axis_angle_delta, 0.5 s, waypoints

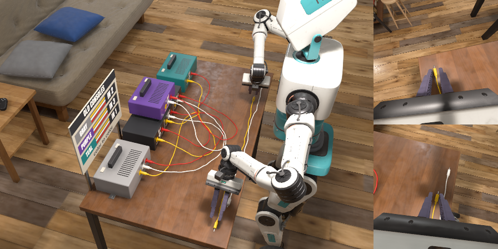R 274 -276 60, 8 -48 -87, -99 -12 -2, 22. L 268 498 59, 5 49 -87, 100 -7 1, 22. Base. Camera 116 1309 1343, 23 -68 -70, -95 -31 -1

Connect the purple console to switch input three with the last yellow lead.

right position: -0.6 0.0 -0.3; rotation: -0.15 0.16 -0.98 6.5
left position: -0.6 0.1 -0.3; rotation: 0.14 0.19 0.97 4.0
base: 0.0 0.0 0.0
